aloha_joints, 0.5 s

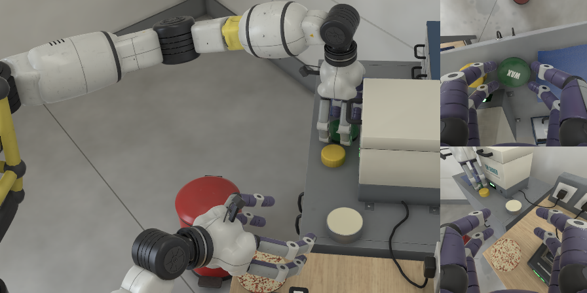R joints 65 20 -55 106 -132 64 -67, 818 103 158, 57 65 -50, 75 -66 0, 113, tips 29 -70 235, 29 69 235, -29 70 234, -29 -70 234. L joints 84 39 -64 53 -108 102 92, 907 602 30, 4 -1 -100, 15 99 0, 85, tips 30 55 234, 29 -55 234, -29 -54 234, -29 54 233. Torso joints 572. Camera 1012 -825 1353, -23 68 -69, 97 22 -10
[1.461, 0.686, -1.113, 0.925, -1.878, 1.779, 1.605, 0.42, 0.030, 0.055, 0.234, 0.029, -0.055, 0.234, -0.029, -0.054, 0.234, -0.029, 0.054, 0.233, 1.137, 0.352, -0.954, 1.842, -2.295, 1.118, -1.165, 0.56, 0.029, -0.070, 0.235, 0.029, 0.069, 0.235, -0.029, 0.070, 0.234, -0.029, -0.070, 0.234, 0.572]

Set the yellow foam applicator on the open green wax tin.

[1.452, 0.749, -1.088, 1.079, -1.874, 1.772, 1.719, 0.43, 0.030, 0.055, 0.235, 0.029, -0.056, 0.235, -0.029, -0.055, 0.234, -0.029, 0.055, 0.234, 1.137, 0.352, -0.953, 1.844, -2.296, 1.119, -1.164, 0.56, 0.029, -0.069, 0.235, 0.029, 0.069, 0.235, -0.029, 0.069, 0.234, -0.029, -0.070, 0.234, 0.572]
